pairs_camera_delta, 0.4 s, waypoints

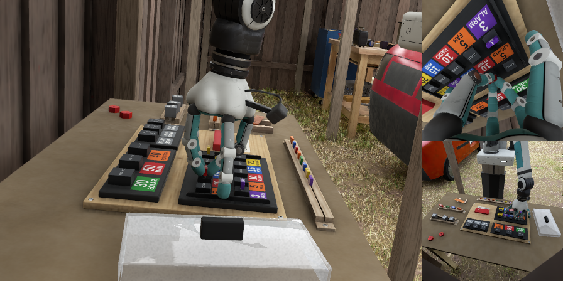R -8 40 780, -22 94 26, -97 -22 -3, 2, tips 0 -8 145, 89 -29 145, 6 8 147, -5 8 147, -89 -29 145. Base. Camera 1153, 8 -96 -26

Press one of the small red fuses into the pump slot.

position x=+0 y=+12 z=+5 rotation rx=+0.0 ry=+0.0 rz=+0.1 grip=+5 thumb thumb_x=+1 thumb_y=+19 thumb_z=-14 index index_x=+1 index_y=+0 index_z=+0 middle middle_x=-13 middle_y=-16 middle_z=-14 ring ring_x=+13 ring_y=-19 ring_z=-16 little little_x=+0 little_y=-1 little_z=+0
